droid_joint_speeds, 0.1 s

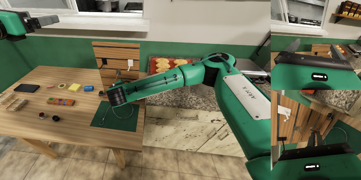R joints 92 10 -105 107 36 -94 -14, 611 35 232, 80 -12 -58, -55 -50 -67, 8. L joints 72 71 -37 128 54 -52 -137, 583 297 591, 94 -33 -7, -33 -94 -3, 110. Torso joints 681. Camera 138 -1 676, 72 -3 -69, -4 -100 0

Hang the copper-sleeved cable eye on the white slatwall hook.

[0.28, -0.04, -0.19, -0.05, 0.20, 0.16, -1.10, 1.00, -0.05, 0.06, -0.04, 0.05, -0.07, 0.08, 0.07, 0.00, 0.031]
